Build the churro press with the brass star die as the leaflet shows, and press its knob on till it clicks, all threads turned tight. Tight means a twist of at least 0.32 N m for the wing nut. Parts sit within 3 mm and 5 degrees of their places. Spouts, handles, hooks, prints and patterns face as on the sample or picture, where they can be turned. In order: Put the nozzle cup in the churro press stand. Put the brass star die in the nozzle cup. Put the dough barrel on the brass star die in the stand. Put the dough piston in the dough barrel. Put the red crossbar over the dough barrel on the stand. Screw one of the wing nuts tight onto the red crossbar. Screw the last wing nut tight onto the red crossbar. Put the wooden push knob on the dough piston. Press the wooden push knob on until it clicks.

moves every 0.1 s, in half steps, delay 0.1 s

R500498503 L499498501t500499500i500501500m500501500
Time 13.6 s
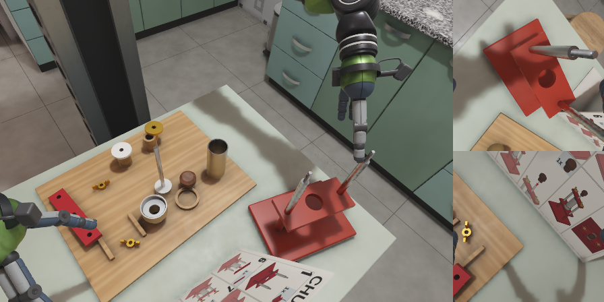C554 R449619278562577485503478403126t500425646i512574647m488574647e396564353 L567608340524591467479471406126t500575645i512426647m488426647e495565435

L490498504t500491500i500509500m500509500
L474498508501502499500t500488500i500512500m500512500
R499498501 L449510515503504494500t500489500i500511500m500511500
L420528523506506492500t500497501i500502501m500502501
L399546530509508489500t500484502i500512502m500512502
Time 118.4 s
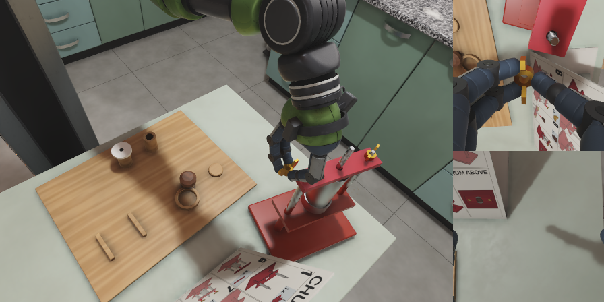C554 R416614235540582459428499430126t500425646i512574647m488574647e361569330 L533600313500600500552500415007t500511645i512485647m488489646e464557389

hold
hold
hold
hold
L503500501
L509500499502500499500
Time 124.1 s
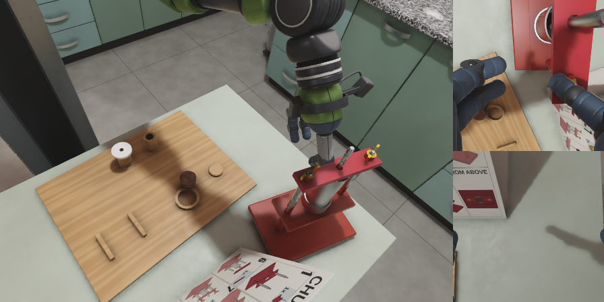C554 R416614235540582459428499430126t500425646i512574647m488574647e361569330 L543602323518598505524500403037t500526645i512472647m488472647e464559394

L489500438499510498500
L458500451499510498500t500503501
L436498479501510497500t500504501
L432498513501510497500
L449498547499510498500t500502500
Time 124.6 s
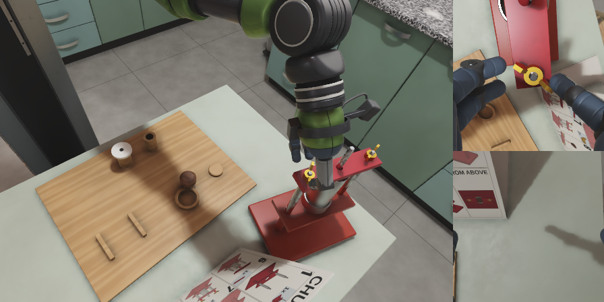C554 R416615235540582459428499430126t500425646i512574647m488574647e361569330 L536602315520598503517500401041t500530646i512472647m488472647e462559392

L477500567500510500500
L516500568500510500500
L546500556502510499500
L566500524501510497500t500497500
L568500491501510497500t500496500
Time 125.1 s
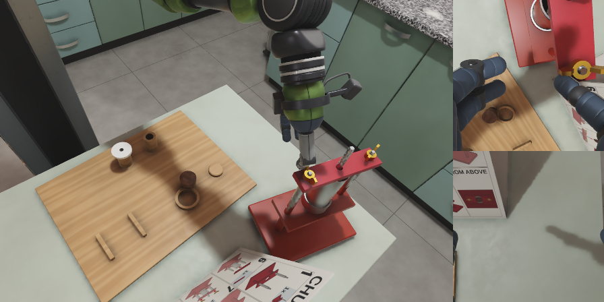C554 R416614235540582459428499430126t500425646i512574647m488574647e361569330 L539602326521598502509500400042t500531646i512472647m488472647e460561398

L552500459499510498500
L525498439499510498500t500499500
L487498437499510498500t500501500
L456498450501510497500t500503500
L436498482501510497500
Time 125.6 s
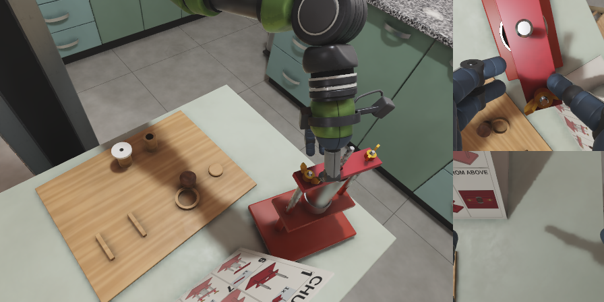C554 R417614235539582459428499430126t500425646i512574647m488574647e361569330 L543602315522597500501500400037t500526645i512472647m488472647e466557391

L433500515499510498500t500504500
L452500548500510500500
L479500566500510500500t500501500
L517500567500510500500
L547500553499510498500t500497500
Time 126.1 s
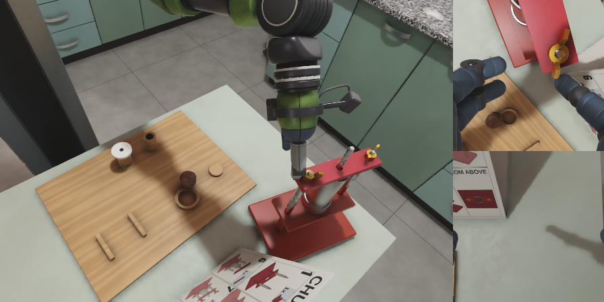C554 R416614235540582459428500430126t500425646i512574647m488574647e361569330 L535602323523597498493500400044t500533646i512472647m488472647e459562398

L566500521499510498500
L569500489501508497500t500496500
L551498457501508497500t500496500
L524498437501510497500
L486498438499510498500
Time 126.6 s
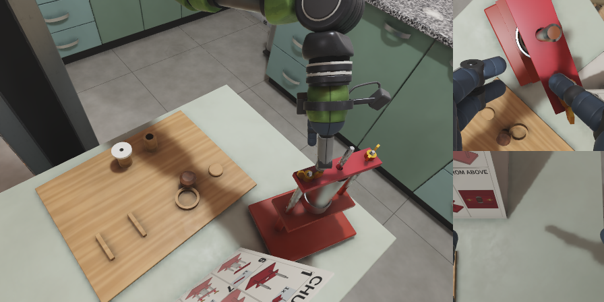C554 R416614235540582459428499430126t500425646i512574647m488574647e361569330 L547603320525597496486500401037t500526645i512472647m488472647e468557393

L454500451499510498500t500502501
L438500485499510498500t500504501
L435496514499510498500
L458474523t500503500
L480454510t500499499i500503499m500503500
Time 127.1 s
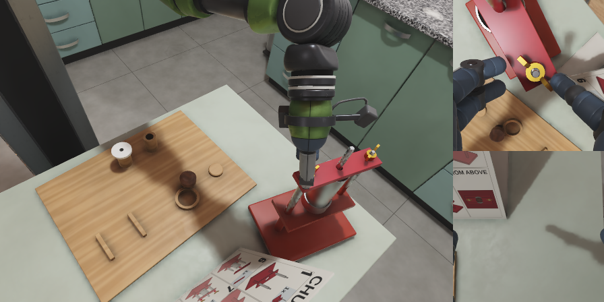C554 R416614235540582459428499430126t500425646i512574647m488574647e361569330 L536602316525597494479499402041t500530646i512472647m488472647e462560395

L506462491t500494498
L519486481t500491498i500506499m500505499
L515506483t500490498i500506499m500505499
Lt500500501i500501500m500501500
Li500498501
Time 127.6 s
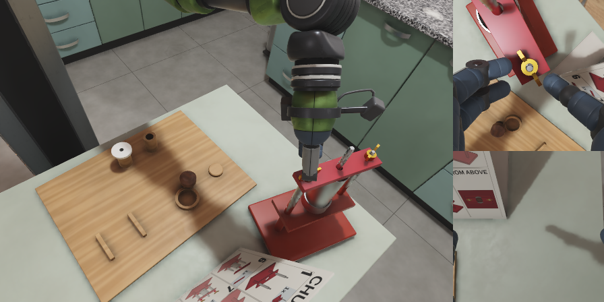C554 R416615235540582459428499430126t500425646i512574647m488574647e361569330 L539598313525597494479499402026t500521644i512478646m488477646e465557392

Lm500498501
hold
Lt500496500i500504500m500504500
L499510503502498499500t500495500i500506500m500505500
L500520504502496499500t500495500m500505500
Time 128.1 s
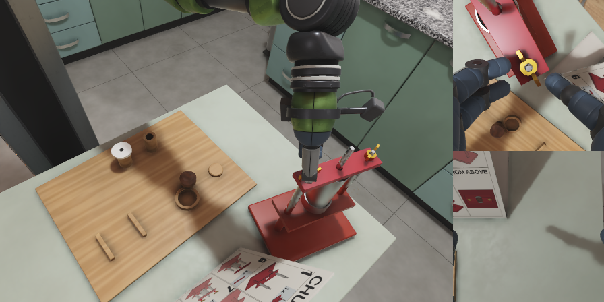C554 R416614235540582459428499430126t500425646i512574647m488574647e361569330 L538598314525597494479500402027t500522645i512478647m488479647e465558392

L499526503t500499500i500501500m500501500
L499524503t500496499i500503499m500503499
L499514503500508500500t500498500i500502500m500503500
L499506506500516500500t500497499i500503499m500502499
L500500507500530500500t500495498i500504499m500504499
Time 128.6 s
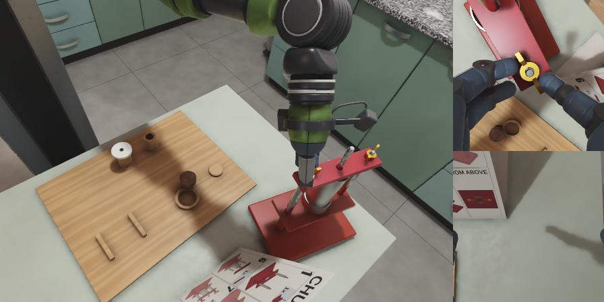C554 R416614235540582459428499430126t500425646i512574647m488574647e361569330 L538603314526597494477500403019t500519645i512483646m488483646e465558392

L500500507500538500500t500492497i500506498m500505498
L500500507500544500500
L500498507500546500500t500493498i500504499m500503499
L503498508500548500500
L503498508500548500500t500495499
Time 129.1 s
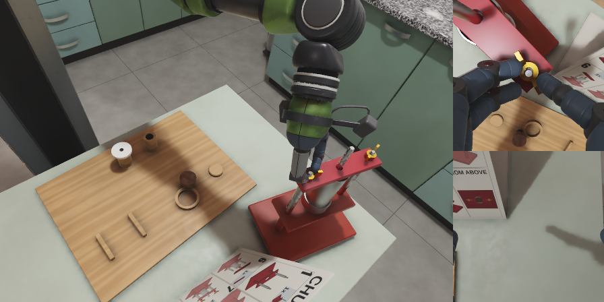C554 R416614235540582459428499430126t500425646i512574647m488574647e361569330 L538603314523596487447501415012t500515644i512486645m488487644e468556392

L503498508499548503500t500496499i500502500m500500501
L503498508501546502500t500498499i500501500m500499501
L504498507501546502500t500498499i500501500m500498501
L504498507500548500500t500499500i500500501m500497501
L504498507500548500500t500499500
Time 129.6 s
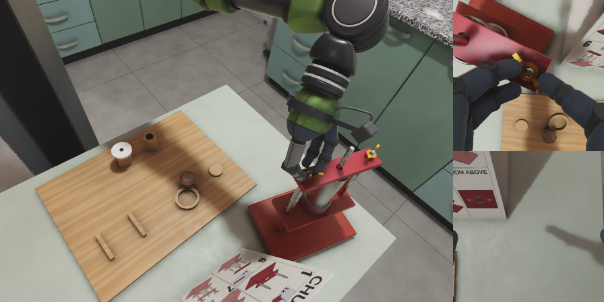C554 R416614235540582459428499430126t500425646i512574647m488574647e361569330 L539603315516597480421500438016t500518645i512485646m488486645e475551389

L502498506500548500500
L502500506500548500500i500501499
L502500506500548500500t500498499i500501499m500499500
L503500505501548502500
L503500505501544502500t500497499
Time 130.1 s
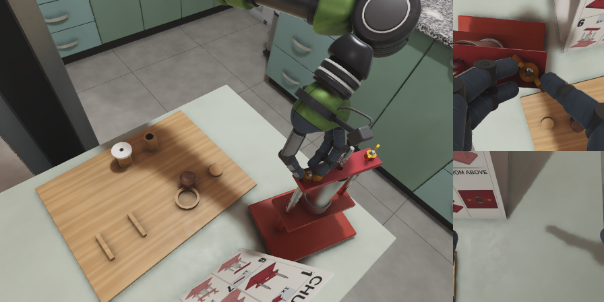C554 R416614235540582459428499430126t500425646i512574647m488574647e361569330 L540603315508596475405500470020t500520646i512482647m488484646e482545386

L500498504500532500500t500493498i500505499m500502500
Lt500489497i500507498m500505499
Li500508498
hold
Lt500493498i500507498m500500499
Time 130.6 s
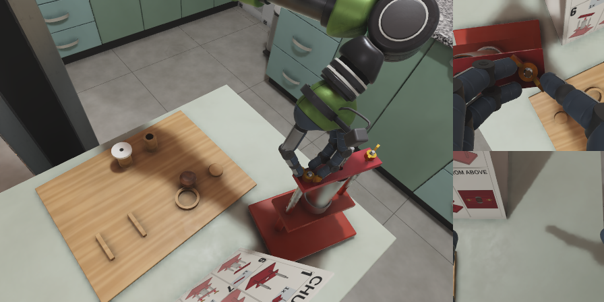C554 R416614235540582459428499430126t500425646i512574647m488574647e361569330 L540603315505596474402500483017t500519646i512481647m488488645e485542384

L501500504500500500500t500495498i500506498m500498500
L499500503500486500500t500496499i500505499m500496501
L498496504500472500500t500497499i500504499
L498482504500474500500t500496499
L497466502i500503499
L485452491
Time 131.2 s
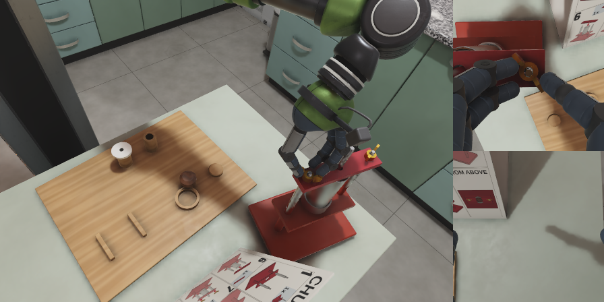C554 R416614235540582459428499430126t500425646i512574647m488574647e361569330 L540602315508597475405500470018t500519646i512484646m488485646e482545386

L464454481497500499500t500498499i500501500m500499500
L429466472492502498500t500505501i500495501m500495501
L401482472488504496500t500514501i500486501m500487501
L382502484486504497500t500519501i500481501m500482501
L376522500485504495500t500515500m500485500
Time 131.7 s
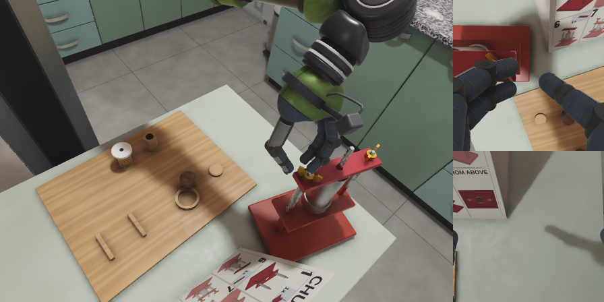C554 R416614235540582459428499430126t500425646i512574647m488574647e361569330 L527594310509595471404500471030t500524646i512477647m488477647e471553388

L379542516485504495500
L386558531485504495500
L400570544486504497500
L411578553484504498500t500501500
L420586561484504498500
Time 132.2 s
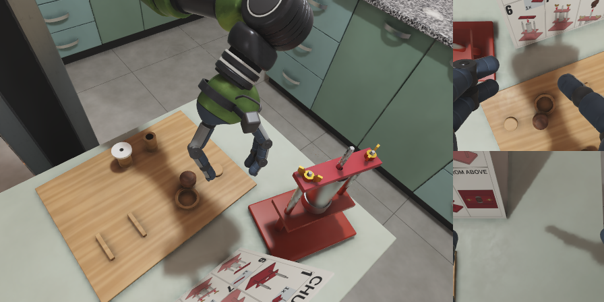C554 R416614235540582459428499430126t500425646i512574647m488574647e361569330 L503605315512591461404501473053t500536646i512466647m488465647e450566404

L428590566483504496500
L440594570488504496500
L449598571
L459600572497502499500
L467604574
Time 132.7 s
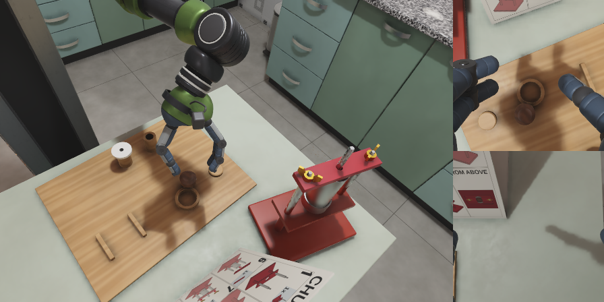C554 R416614235540582459428499430126t500425646i512574647m488574647e361569330 L488626329512587452403501476054t500536646i512466647m488465647e435569419

L477604572
L485602565500500500500
L493584548
L496562531
L500534514
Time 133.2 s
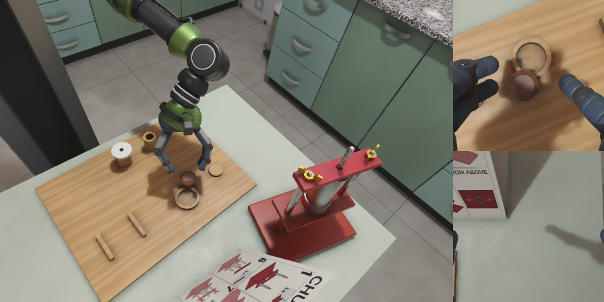C554 R416614235540582459428499430126t500425646i512574647m488574647e361569330 L484647342512587451403500476054t500536646i512466647m488465647e431570423

hold
hold
hold
hold
hold
L498514501
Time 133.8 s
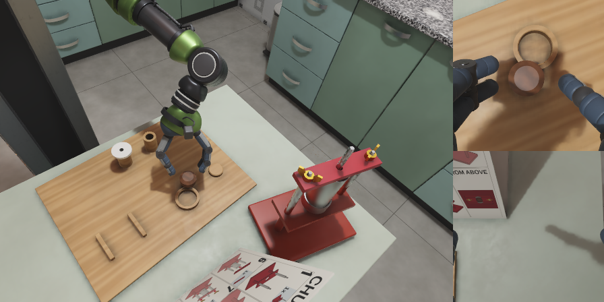C554 R416614235540582459428499430126t500425646i512574647m488574647e361569330 L485650343512587452403500476054t500536646i512466647m488465647e431570423

L500530500
L499546498
L500550500t500496500i500505500m500504500
L500544500t500495500i500506500m500505500
L499532503t500495500m500505500
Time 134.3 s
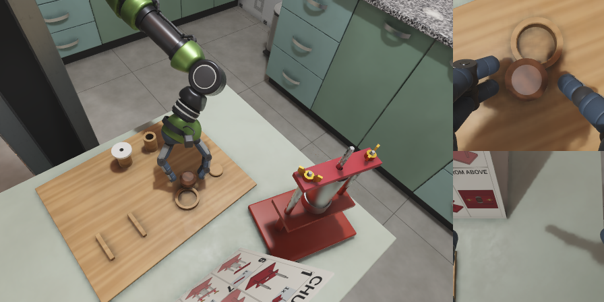C554 R416614235540582459428499430126t500425646i512574647m488574647e361569330 L485659343512587452403500476048t500533646i512469647m488468647e435569420

L499518503t500495500i500506500m500505500
Lt500495500i500506500m500505500
Lt500494500i500506500m500505500
Lt500494500i500503500m500505500
Lt500500499i500501499m500505500
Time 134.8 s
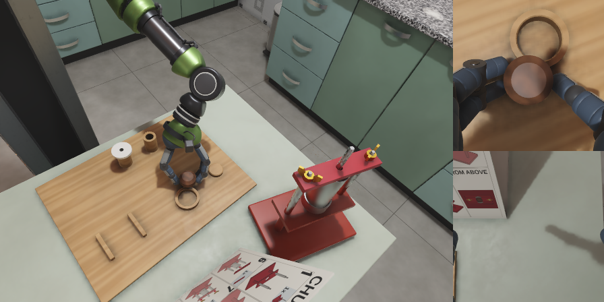C554 R416614235540582459428499430126t500425646i512574647m488574647e361569330 L485661343512587452403500476037t500528646i512474648m488474647e436569419

Lt500496498i500505498m500503499
Lt500489497i500510497m500507498
L498496501t500482495i500514497m500510497
L500480500t500482494i500514496m500512496
L504460500498498501500t500483495
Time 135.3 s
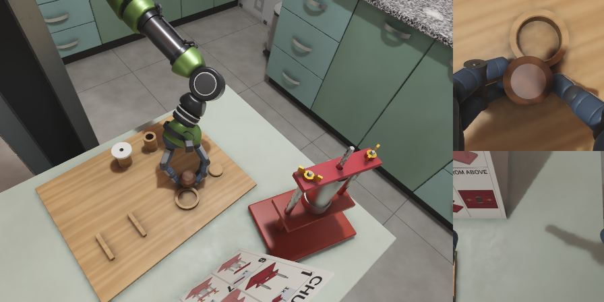C554 R416614235540582459428499430126t500425646i512574647m488574647e361569330 L485661343512587452403500476034t500526645i512475647m488475646e435569419

L524434496498496501500
L545414492500494500500t500484495i500515496
L566402488499492498500
L578398485500488500500
L586396485500486500500
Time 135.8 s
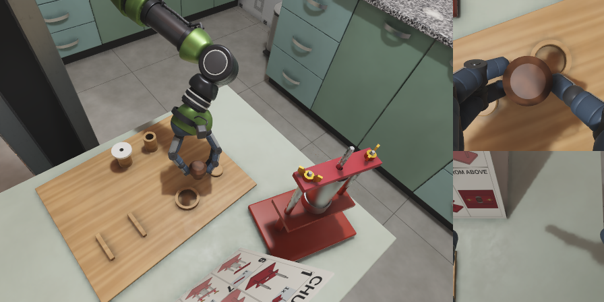C554 R416614235540582459428499430126t500425646i512574647m488574647e361569330 L495643341514587452404500471034t500526645i512475647m488475646e436569420

L587394484500486500500
L587396484500486500500
L587398484500486500500
L589398483500486500500
L589398483502486499500
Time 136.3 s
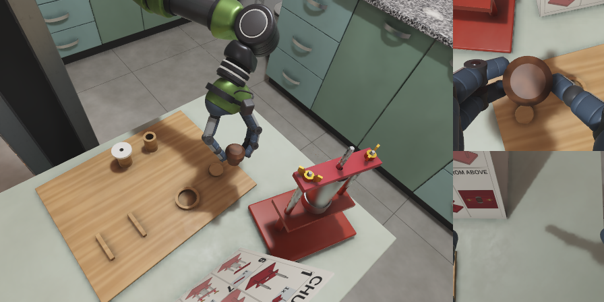C554 R416614235540582459428499430126t500425646i512574647m488574647e361569330 L514620337519587454408500461034t500526645i512475647m488475646e446568414

L591398482501486497500
L592398483499486498500
L592400483500486500500
L590400484500486500500
L589402483500488500500
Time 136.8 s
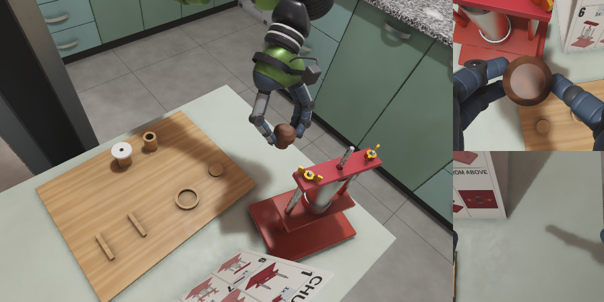C554 R416614235540582459428499430126t500425646i512574647m488574647e361569330 L535599333524587457412500452034t500526645i512475647m488475646e462563406

L586406485500488500500
L569422489
L549444492
L527468497499498498500
hold
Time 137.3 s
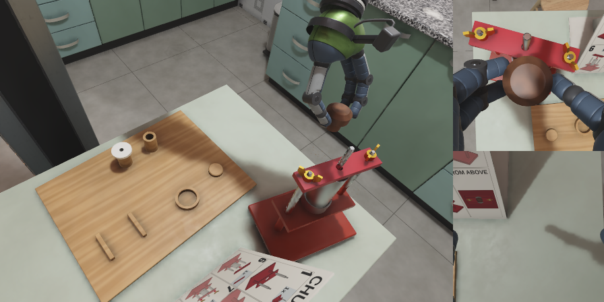C554 R416614235540582459428499430126t500425646i512574647m488574647e361569330 L549583330526587458415500447034t500526645i512475647m488475646e475556401

hold
hold
hold
L506498487
L515500471503500501500
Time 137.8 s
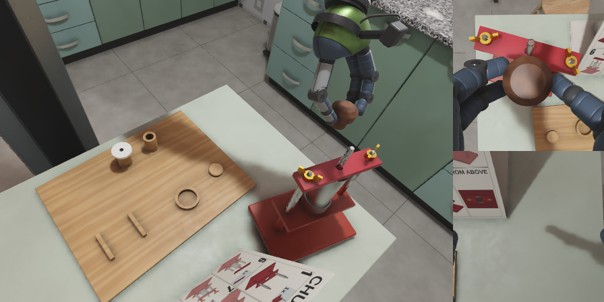C554 R416614235540582459428499430126t500425646i512574647m488574647e361569330 L550583330527587458415500447034t500526645i512475647m488475646e475555401

L524500456
L527502449504500502500
L522506460
L513510475
L503514491
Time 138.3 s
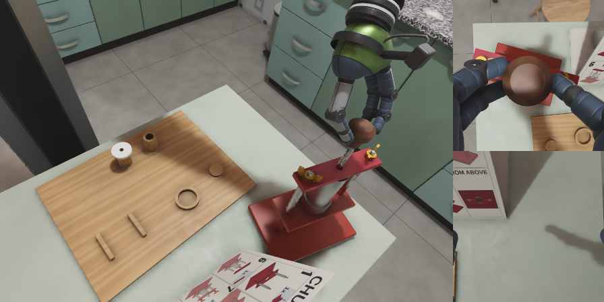C554 R416614235540582459428499430126t500425646i512574647m488574647e361569330 L555584320526588460415500447034t500526645i512475647m488475646e481550395

L499514498
L498518504
L498522504
L499522503
L498518501
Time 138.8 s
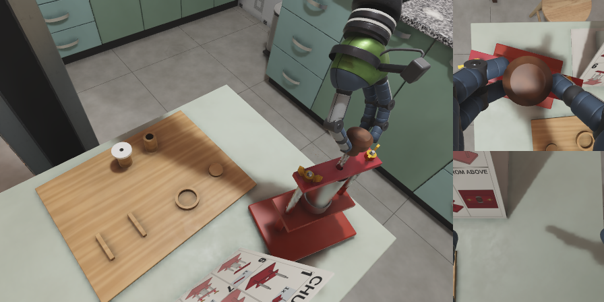C554 R416614235540582459428499430126t500425646i512574647m488574647e361569330 L555589320526588460415500447034t500526645i512475647m488475646e481550395

L498510501
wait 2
Lt500488497i500511497m500510498
Lt500496499i500504499m500503499
Lt500501500i500499500m500499500
Lt500502500i500498500m500498500
Lt500503500i500497500m500497500
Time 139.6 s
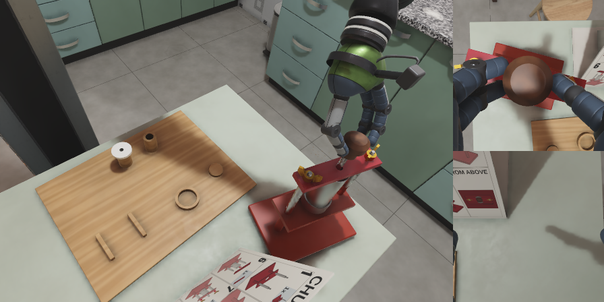C554 R416614235540582459428499430126t500425646i512574647m488574647e361569330 L555590320526588460415500447038t500528645i512473647m488473646e481550395

Lt500504500i500496500m500496500
Lt500505500i500494500m500495500
hold
Li500497500
hold
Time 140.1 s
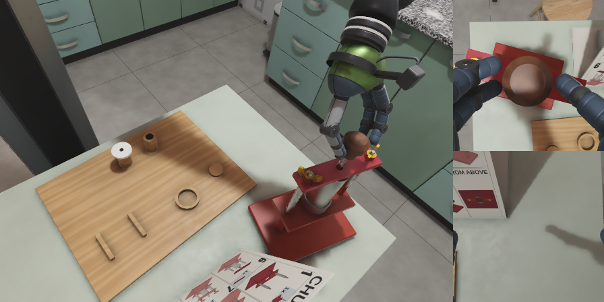C554 R416614235540582459428499430126t500425646i512574647m488574647e361569330 L555590320526588460415500447049t500533645i512467647m488468646e481550395

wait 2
L498494501t500496500i500505499m500504500
L498480501m500505500
L499462503501500502500t500496500i500505500
L505454504512500507500t500496500i500504500m500505500
L513458508520500513500t500499500i500500501m500500501
L524474511528500518500t500496499i500503499m500503499
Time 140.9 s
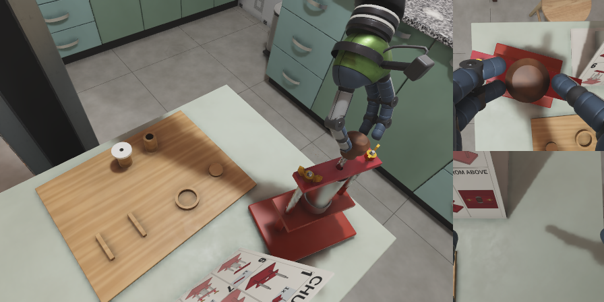C554 R416614235540582459428499430126t500425646i512574647m488574647e361569330 L556585320524590463415500447038t500528645i512473646m488474646e484547392

L529488515526500519500t500497500i500502500m500502500
L524500515521500515500t500495499i500504499m500505499
L516506514513500508500t500490497i500508498m500508498
L505506508507500503500t500499500i500501500m500501500
Lt500503502m500498501
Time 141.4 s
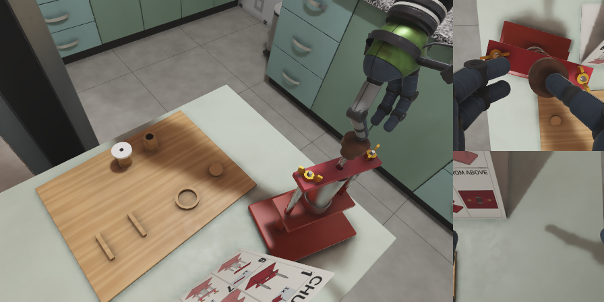C554 R416614235540582459428499430126t500425646i512574647m488574647e361569330 L561584323514597478415500447025t500521643i512478645m488479645e493537388

hold
L497498502i500498501
Lt500503500
Lt500502500m500499500
L498504501t500502500
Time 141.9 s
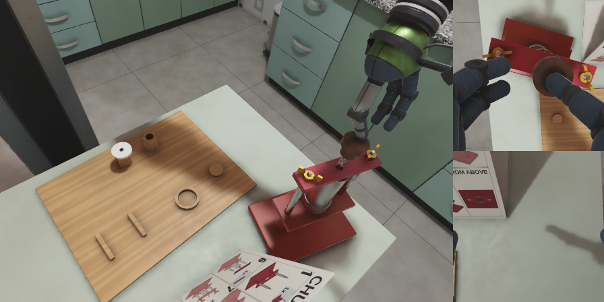C554 R416614235540582459428499430126t500425646i512574647m488574647e361569330 L561584323514597478415500447032t500525645i512476647m488476647e493537388

L498508501t500502501
L498512501
L499516503
L499520503
L499524503t500503501
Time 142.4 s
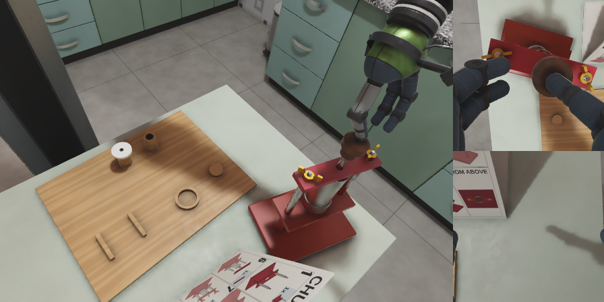C554 R416614236540582459428499430126t500425646i512574647m488574647e361569330 L561584323514596477415500447032t500524645i512476647m488476647e493536388

L498528501
L499532503t500504502
L499534503t500505502
L501538504t500506503
L500542504t500507503
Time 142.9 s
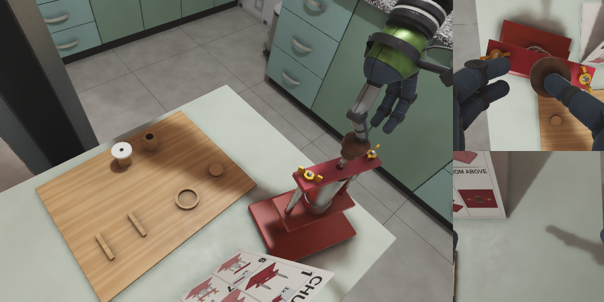C554 R416614236540582459428499430126t500425646i512574647m488574647e361569330 L561584323513596476415499447030t500523644i512476647m488476647e494535388

L500546504
L500552504t500508504
L499556506t500509504
L506504501500500500500t500510505
hold
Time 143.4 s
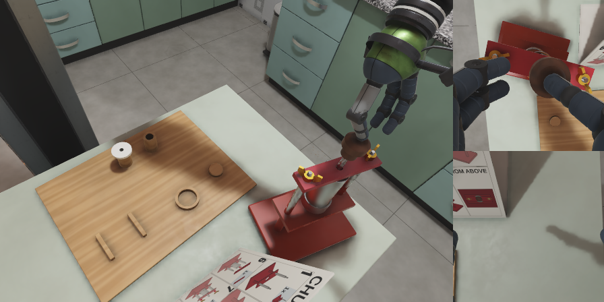C554 R415614236540582459428500430126t500425646i512574647m488574647e361569330 L561584323512596475415497447031t500523644i512476647m488476647e495535388

L508504497502500499500t500510505
Lt500508503
R497498502
Lt500504501
L494502502t500503500
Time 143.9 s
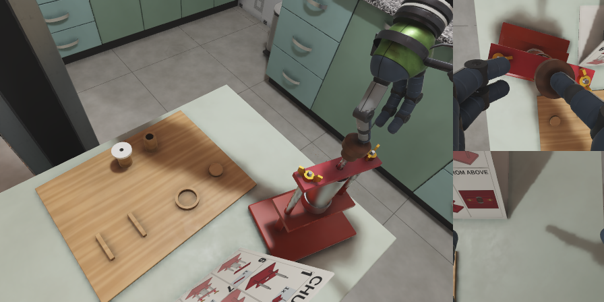C554 R416614236540582459428499430126t500425646i512574647m488574647e361569330 L562583323512596475415497447036t500529648i512476647m488476647e495535388

L496484500t500503500
L490462507498500497500t500510499i500494500m500494500
L479440516492500491500t500514498i500485500m500485500
L458432534483498485500t500513498i500482500m500482500
L436428551476498478500t500507499m500487500
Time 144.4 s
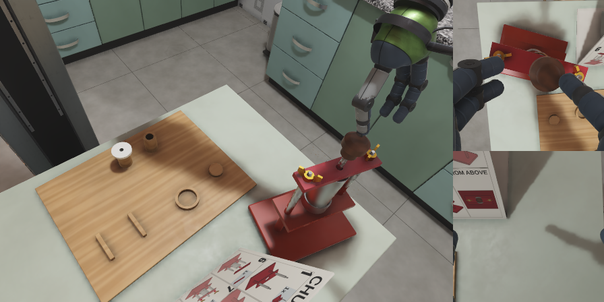C554 R416615235539582459428499430126t500425646i512574647m488574647e361569330 L559576324516594471415499447061t500542646i512464647m488464647e490541391

L426434558474500479500
L436448551479500483500
L455468534486500490500i500499500
L479486516
L493496504
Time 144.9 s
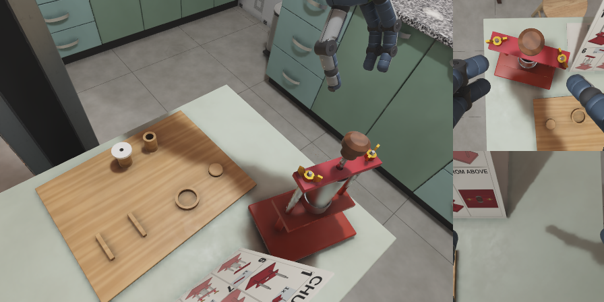C554 R416614236540582459428499430126t500425646i512574647m488574647e361569330 L548565333528587459416502446070t500544646i512457647m488458647e477554400

hold
hold
hold
hold
hold
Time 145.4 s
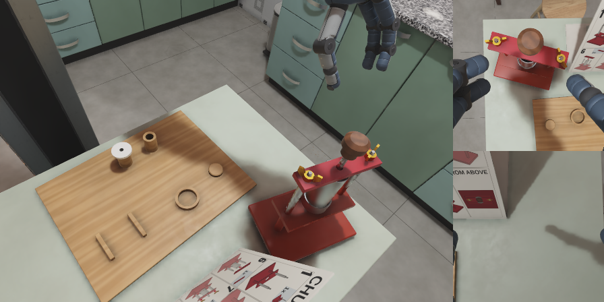C554 R416614235540582459428499430126t500425646i512574647m488574647e361569330 L548565333527587459415501447070t500544646i512457647m488458647e477554400

hold
hold
hold
hold
hold
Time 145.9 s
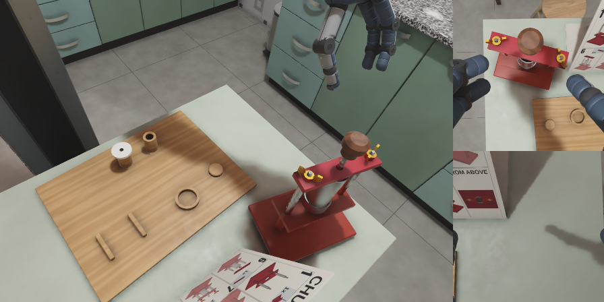C554 R416614235540582459428499430126t500425646i512574647m488574647e361569330 L548565333527587459415501447070t500544646i512457647m488458647e477554400

hold
hold
hold
hold
hold
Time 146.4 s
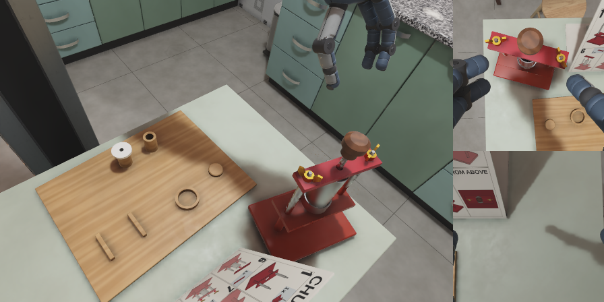C554 R416614235540582459428499430126t500425646i512574647m488574647e361569330 L548565333527587459415501447070t500544646i512457647m488458647e477554400

done
